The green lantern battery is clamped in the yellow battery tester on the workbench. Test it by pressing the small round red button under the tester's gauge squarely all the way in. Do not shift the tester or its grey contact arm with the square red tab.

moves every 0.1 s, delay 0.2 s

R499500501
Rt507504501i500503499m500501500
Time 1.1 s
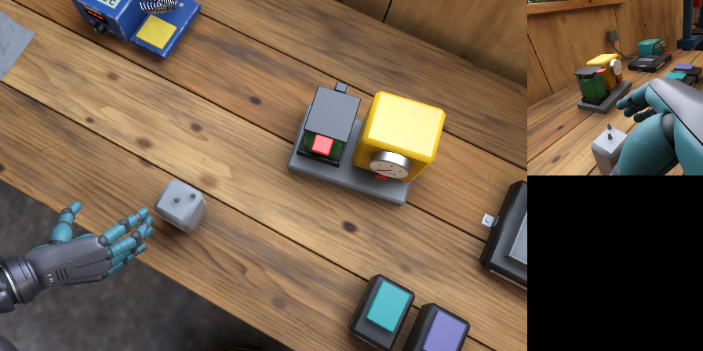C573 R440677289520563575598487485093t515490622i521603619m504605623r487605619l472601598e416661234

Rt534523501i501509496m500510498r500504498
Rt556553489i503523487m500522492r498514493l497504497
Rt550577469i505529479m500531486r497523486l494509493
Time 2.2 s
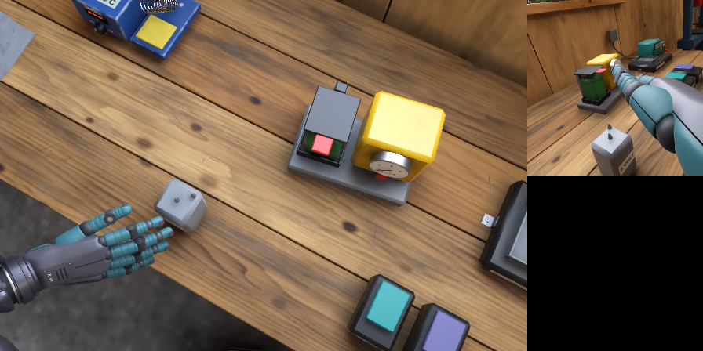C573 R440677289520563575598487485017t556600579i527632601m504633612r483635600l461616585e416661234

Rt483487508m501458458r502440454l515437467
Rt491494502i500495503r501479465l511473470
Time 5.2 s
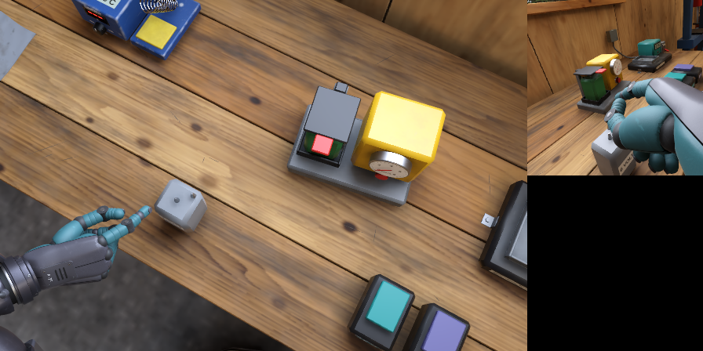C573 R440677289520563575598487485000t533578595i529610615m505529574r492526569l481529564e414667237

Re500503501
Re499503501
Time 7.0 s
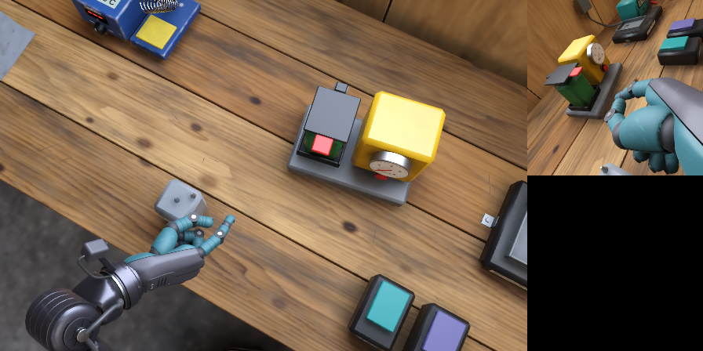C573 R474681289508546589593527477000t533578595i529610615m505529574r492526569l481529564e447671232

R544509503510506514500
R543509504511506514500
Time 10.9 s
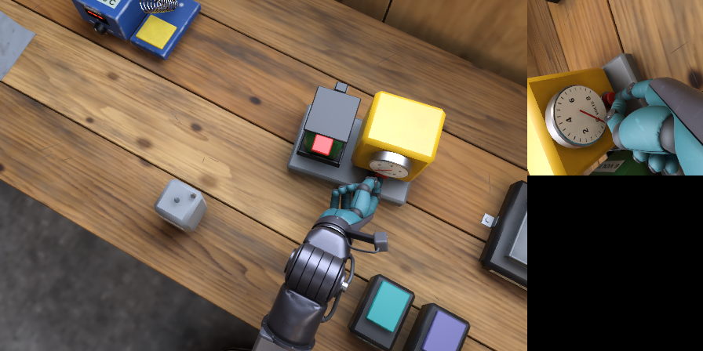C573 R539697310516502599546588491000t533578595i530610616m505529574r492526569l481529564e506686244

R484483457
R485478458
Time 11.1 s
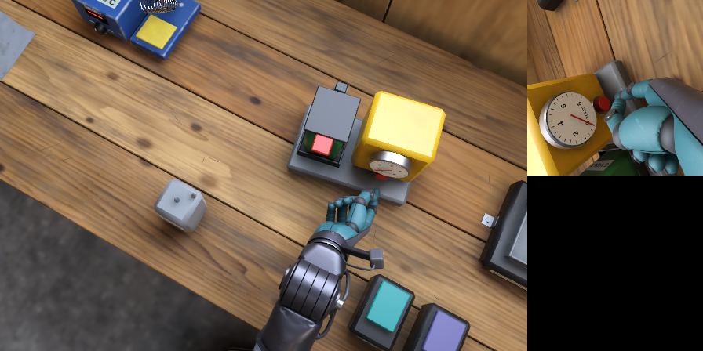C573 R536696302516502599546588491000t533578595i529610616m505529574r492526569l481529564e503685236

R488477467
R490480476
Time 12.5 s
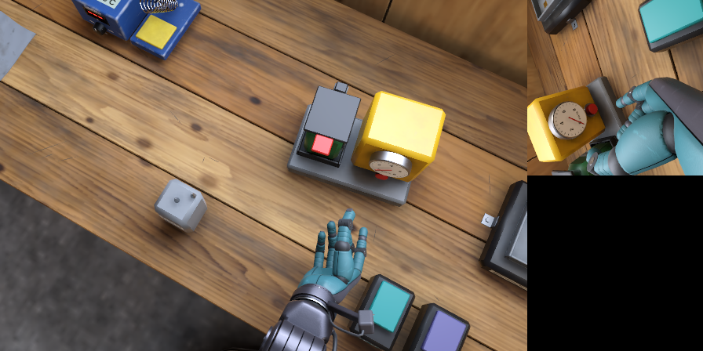C573 R530686286516502599546588491075t520505624i522605618m504587623r487577623l472565605e498679223

Rm500509499r500511497l501512495
Rr500507498l501505497
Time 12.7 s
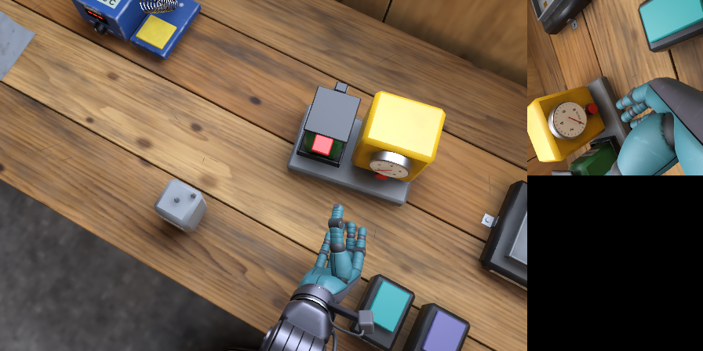C573 R530686286516502599546588491093t516491622i521604619m504601623r488599622l471596601e498679223

hold
hold
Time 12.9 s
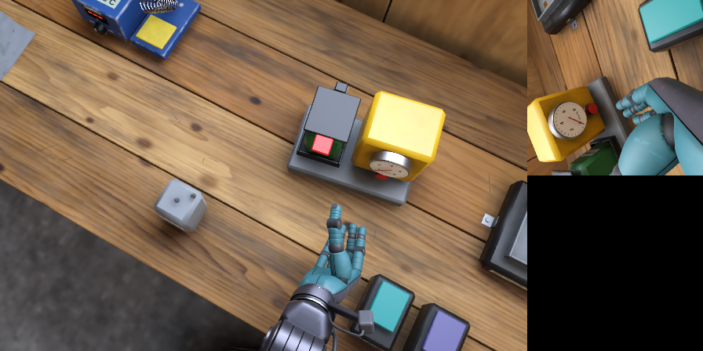C573 R530686286516502599546588491093t515490622i521603619m504605623r487605620l472599599e498679223

hold
hold
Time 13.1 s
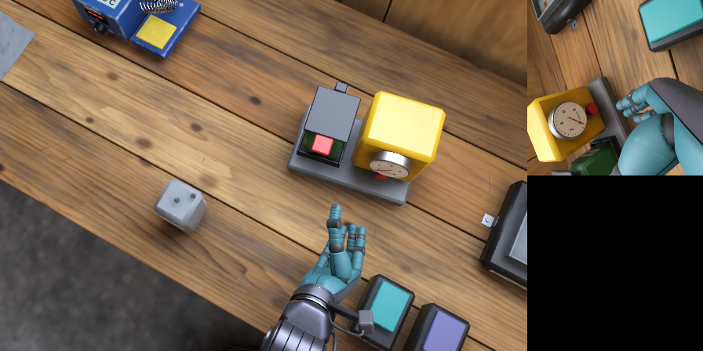C573 R530686286516502599546588491093t515490622i521603619m504605623r487605620l472601598e498679223

hold
hold
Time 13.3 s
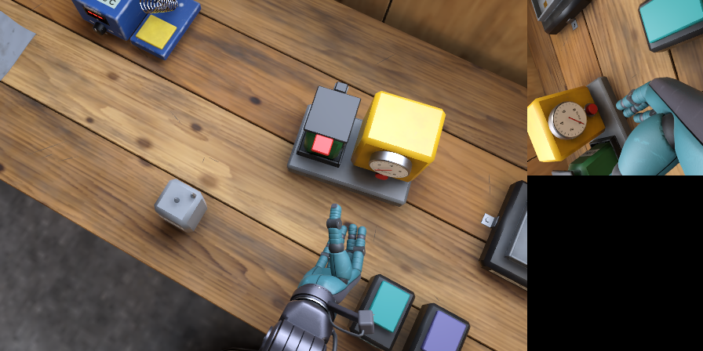C573 R530686286516502599546588491093t515490622i521603619m504605623r487605620l472601598e498679223

hold
hold
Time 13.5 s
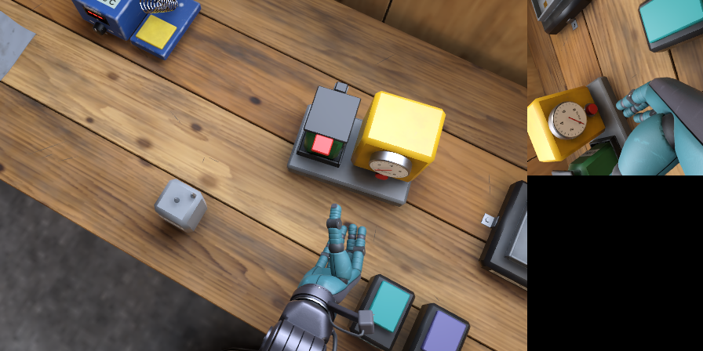C573 R530686286516502599546588491093t515490622i521603619m504605623r487605620l472601598e498679223

hold
hold
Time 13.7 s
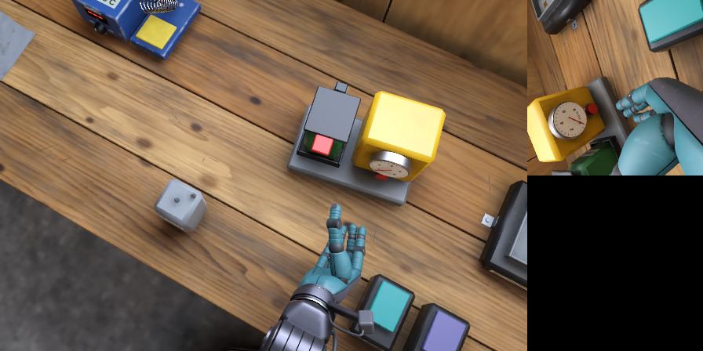C573 R530686286516502599546588491093t515490622i521603619m504605623r487605620l472601598e498679223

done
